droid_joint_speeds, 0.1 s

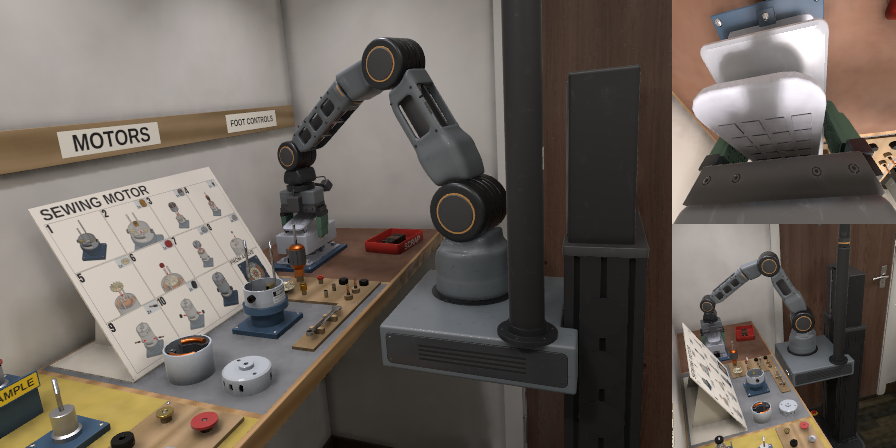R joints 13 21 105 0 53 75, 488 -103 935, 1 -1 -100, -100 -2 -1, 83. Torso joints 452. Base. Camera -159 949 1230, 46 -86 -23, -89 -45 -10

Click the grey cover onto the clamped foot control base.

[0.00, 0.05, 0.02, 0.00, -0.08, 0.00, 0.22, 0.000, 0.000, 0.000, 0.00]
